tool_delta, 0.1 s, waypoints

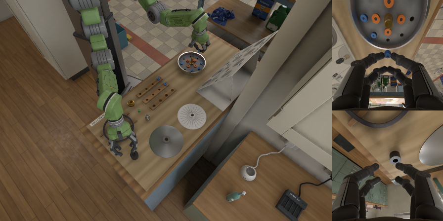R -161 855 289, 13 91 -40, 95 0 31, 36, tips 18 -26 146, 18 26 147, -18 26 147, -18 -26 147. L 223 848 913, 23 94 25, -73 0 69, 11, tips 18 13 147, 18 -14 146, -18 -7 146, -18 6 146. Base. Camera 1835, 2 87 49, 100 -2 0

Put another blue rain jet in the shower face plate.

R500500500500500500499t500500501i500500500m500500500r500500500 L516501545500500501489t500495498i501507497m500505498r500495498 B500500500
